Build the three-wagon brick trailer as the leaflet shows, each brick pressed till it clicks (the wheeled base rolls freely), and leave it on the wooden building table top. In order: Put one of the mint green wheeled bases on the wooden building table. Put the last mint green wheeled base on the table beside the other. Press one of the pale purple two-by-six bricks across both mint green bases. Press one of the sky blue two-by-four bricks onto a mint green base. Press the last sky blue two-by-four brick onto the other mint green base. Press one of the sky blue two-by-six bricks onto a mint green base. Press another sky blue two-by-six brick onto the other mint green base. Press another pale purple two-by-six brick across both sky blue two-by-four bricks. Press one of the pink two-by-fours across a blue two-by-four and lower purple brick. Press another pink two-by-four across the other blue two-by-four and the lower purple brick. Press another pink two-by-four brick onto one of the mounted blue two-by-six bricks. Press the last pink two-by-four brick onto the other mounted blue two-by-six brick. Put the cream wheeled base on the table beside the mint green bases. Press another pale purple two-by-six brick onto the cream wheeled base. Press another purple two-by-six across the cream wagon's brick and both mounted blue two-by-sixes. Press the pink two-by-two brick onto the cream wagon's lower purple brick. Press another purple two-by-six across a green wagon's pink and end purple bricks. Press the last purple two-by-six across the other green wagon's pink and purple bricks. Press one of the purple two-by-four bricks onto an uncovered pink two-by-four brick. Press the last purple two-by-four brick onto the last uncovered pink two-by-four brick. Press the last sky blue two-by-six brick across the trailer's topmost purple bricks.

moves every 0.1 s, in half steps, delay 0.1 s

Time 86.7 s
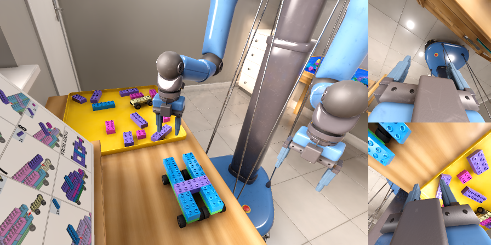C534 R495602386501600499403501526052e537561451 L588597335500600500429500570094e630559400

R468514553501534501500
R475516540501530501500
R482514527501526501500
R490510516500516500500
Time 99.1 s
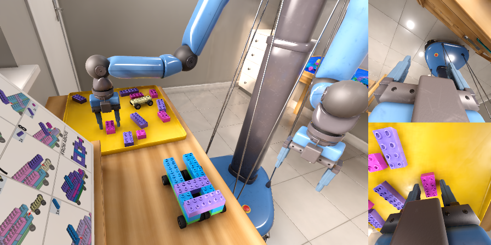C534 R440614399501600500407500463052e509554439 L588597335500600500429500570094e630559400

hold
hold
R500500500500500500460
R500500500500500500460
R500498500500500500460
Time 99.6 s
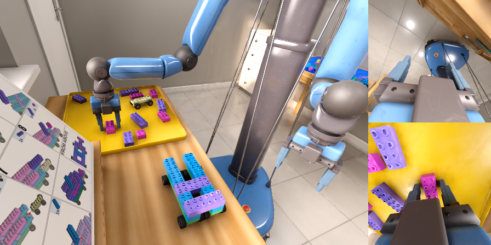C534 R440615399500600500407500463052e509554439 L588597335500600500429500570094e630559400

R500498500500500500460
R500500500500500500468
hold
hold
hold
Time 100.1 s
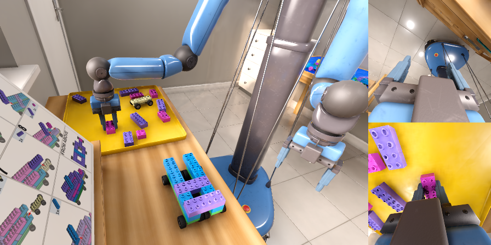C534 R440615399500600500407500463030e509554439 L588597335500600500429500570094e630559400

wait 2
R500492500
R504482496
R522470477
R543460456
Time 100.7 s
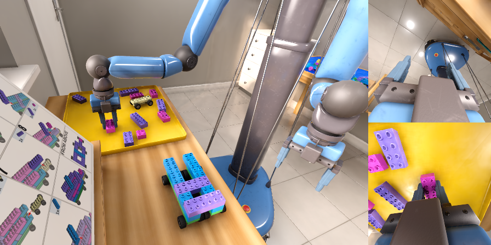C534 R443610396500600500407500463030e510554438 L588597335500600500429500570094e630559400

R559460437
R567468428
R573474426
R573476426
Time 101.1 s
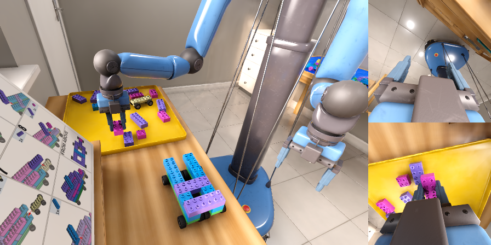C534 R456603382500600500407500463030e516555434 L588597335500600500429500570094e630559400

R573480426
R573482423
R573482423500498500500
R573482423
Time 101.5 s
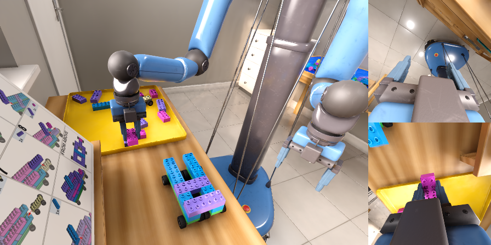C534 R473599365500600500407500463030e520554428 L588597335500600500429500570094e630559400

R574484421
R574486424
R574488424
R573490423499498499500
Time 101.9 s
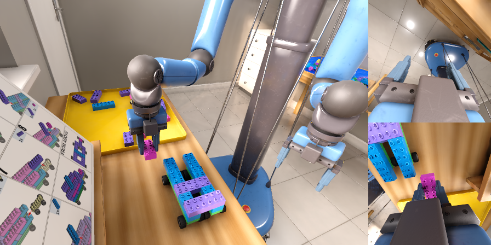C534 R489596348499600501407500462030e523551418 L588597335500600500429500570094e630559400

R573490423
R573490426
R564494434
R552498444
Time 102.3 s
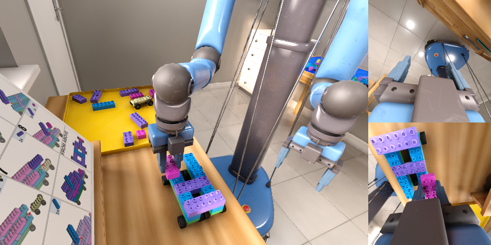C534 R505595331500600501408500462030e527545407 L588597335500600500429500570094e630559400

R541502458
R529504470
R515504484
hold
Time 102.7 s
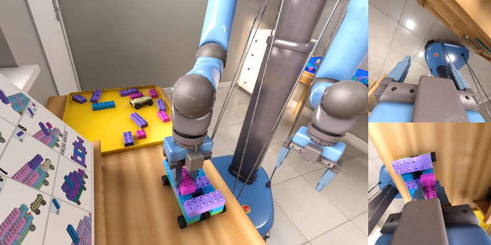C534 R512596324500600500408500462030e529542402 L588597335500600500429500570094e630559400

R500500500
hold
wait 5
R501502499
R503506497
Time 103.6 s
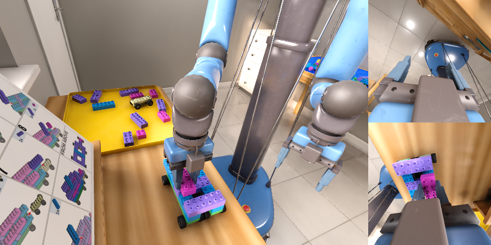C534 R512596324500600500408500462030e529542402 L588597335500600500429500570094e630559400

R501514499
R500522500
R501522499
R503516497
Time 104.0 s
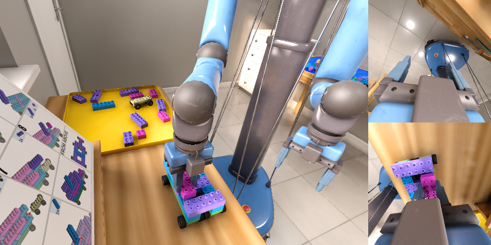C534 R512600324500600500408500462030e529542401 L588597335500600500429500570094e630559400

R501512496
R501510499
R499506499
R497506500
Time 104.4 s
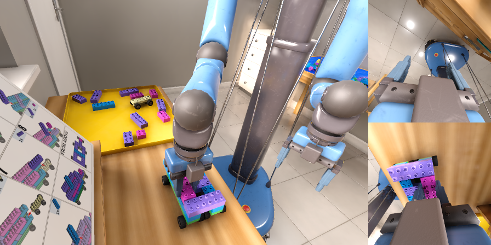C534 R512602323500600500408500462030e529541401 L588597335500600500429500570094e630559400

R499512504
R500520508
R502528510503500500500
R503536511
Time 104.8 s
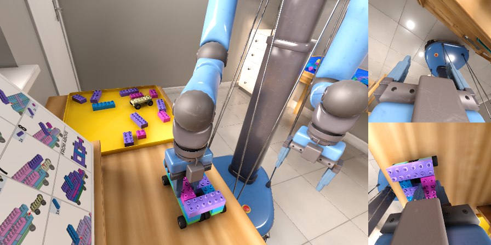C534 R512603323499600499408499461030e529541401 L589597335500600500429500570094e630559400

R503532511506500497500
R503532511
hold
hold
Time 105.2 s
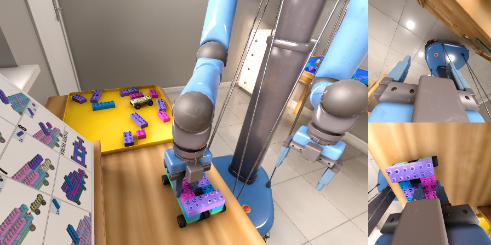C534 R512603323500600500408500461030e529541401 L589597335500600500429500570094e630559400

hold
hold
R501516504503500500500
R501502499500500500510
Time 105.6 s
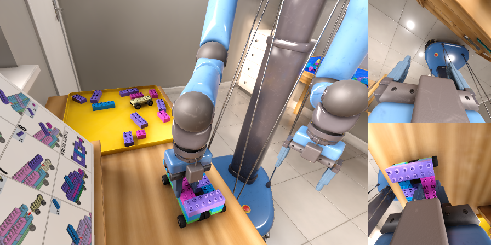C534 R512603324500600500408500461030e529542401 L589597335500600500429500570094e630559400

R501500499
hold
hold
R500498500
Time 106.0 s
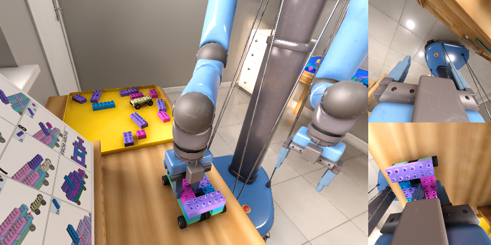C534 R512603323500600500408500461040e529542402 L588597335500600500429500570094e630559400

hold
R500496500
R500480500
R497466506500500500512
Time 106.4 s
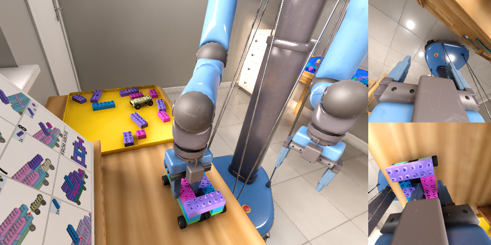C534 R512602323500600500408500461040e529542401 L588597335500600500429500570094e630559400

R486470531500502500500
R474484564500504500500
R466492584500508500500
R461496591501512499500
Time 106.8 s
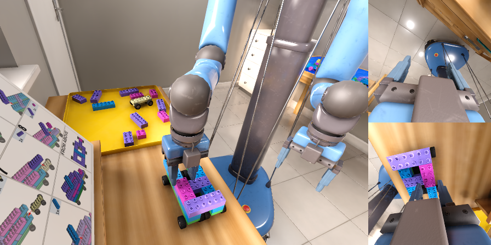C534 R507596335500600499407500464052e528548412 L588597335500600500429500570094e630559400

R460500595501516499500
R460502595501520501500
R460504595501524501500
R460504595503526500500
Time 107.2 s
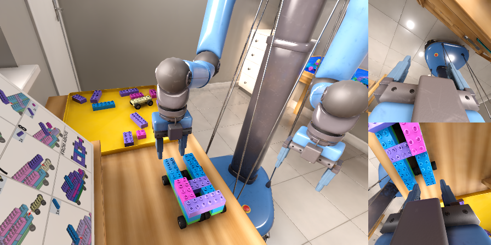C534 R499596353500600499403500476052e529556428 L588597335500600500429500570094e630559400

R462502594501528499500
R460504592500530500500
R460504595501532501500
R460504595501534501500
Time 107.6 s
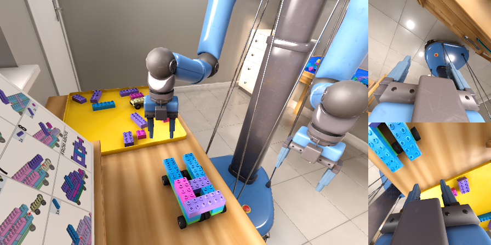C534 R491597374500600499400500498052e531560442 L588597335500600500429500570094e630559400

R460504592501536501500
R460506592503536500500
R459506594501536499500
R462506594500536500500
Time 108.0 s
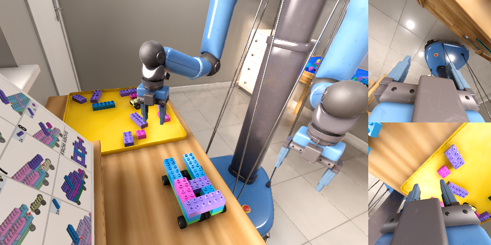C534 R482598395500600500403501526052e535561452 L588597335500600500429500570094e630559400

R462506594501536501500
R460506595501536501500
R459506594501536501500
R460506592501534501500
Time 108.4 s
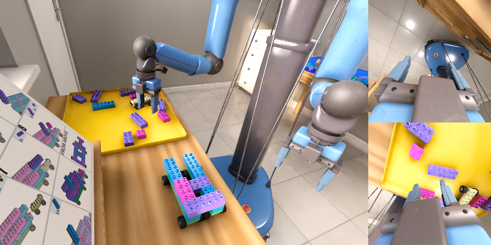C534 R472599419500600499416501554052e540562456 L588597335500600500429500570094e630559400

R460506592501532501500
R459508594503530500500
R459510594503528500500
R459510594501526501500
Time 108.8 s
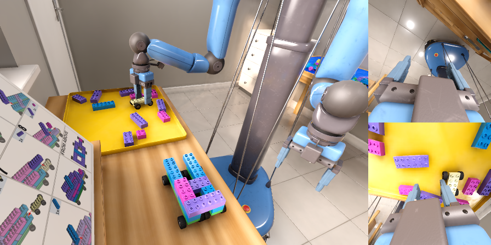C534 R464601437500600499429501571052e539561456 L588597335500600500429500570094e630559400

R460510592501524501500
R461510588503522500500
R466510578503518500500
R471510564501514501500
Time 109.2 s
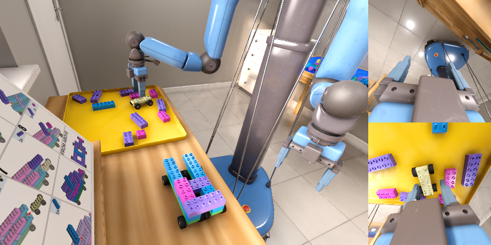C534 R456603459500600499444501583052e533561457 L588597335500600500429500570094e630559400

R477510550501510501500
R483510537
R492506520
hold
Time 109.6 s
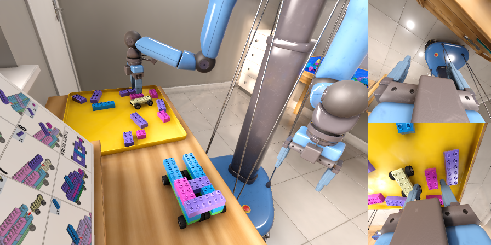C534 R452605467500600500448500585052e530561458 L588597335500600500429500570094e630559400

hold
R500500500500502500500
hold
hold
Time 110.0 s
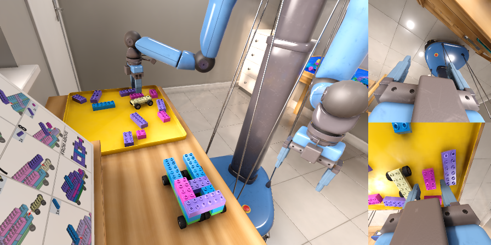C534 R452605467500600500449500586052e530561458 L588597335500600500429500570094e630559400

hold
R499514499
R499528499500502500500
R499532499
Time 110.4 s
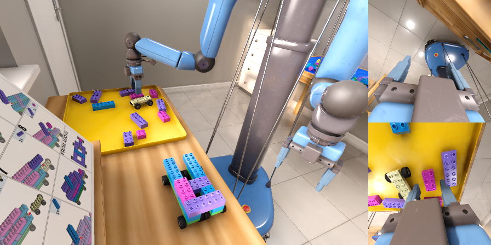C534 R452609467500600500449500586052e530561458 L588597335500600500429500570094e630559400

R500532500
R500526500
R500518500
R500508500
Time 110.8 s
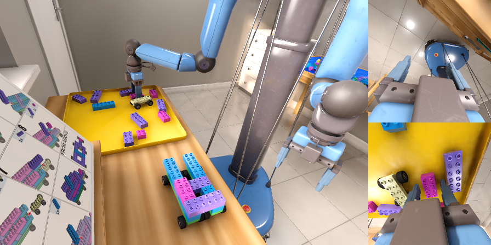C534 R451615467500600500449500586052e531561458 L588597335500600500429500570094e630559400

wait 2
R500500500500500500460
R500500500500500500460
R500500500500500500460
hold
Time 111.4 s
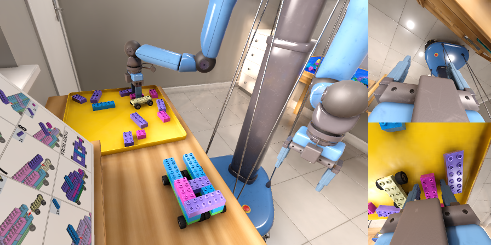C534 R452615467500600500449500586048e531561458 L588597335500600500429500570094e630559400

R500498500500500500460
R500498500500500500466
hold
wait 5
R500472500
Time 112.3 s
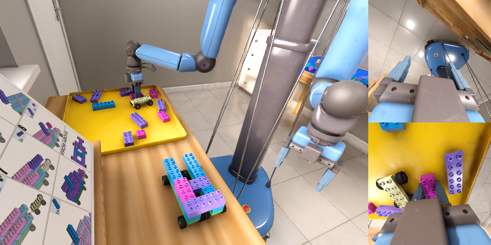C534 R452615467500600500449500586030e531561458 L588597335500600500429500570094e630559400

R501448496
R512450470500498500500
R523462442500494500500
R530472420500490500500
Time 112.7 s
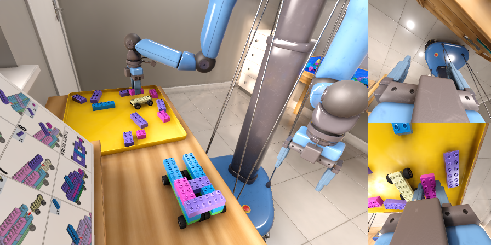C534 R453606462500600500448500586030e533561457 L588597335500600500429500570094e630559400

R536478409499488499500
R536482406499484499500
R537486405499480499500
R537488405499478499500
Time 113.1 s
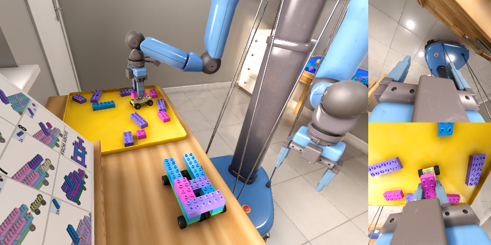C534 R461601442500600501439499579030e537561456 L588597335500600500429500570094e630559400

R540490405499474499500
R540490405499472499500
R540490405499470499500
R541492406499468499500
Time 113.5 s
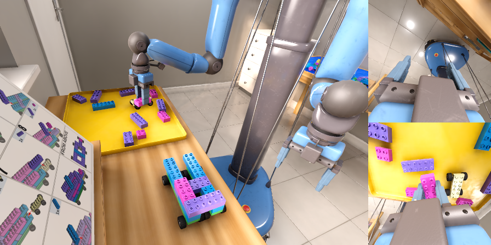C534 R469598421500600501425499566030e538561455 L588597335500600500429500570094e630559400

R546494408499466499500
R546492408497464500500
R546492408497464500500
R548494407499462499500
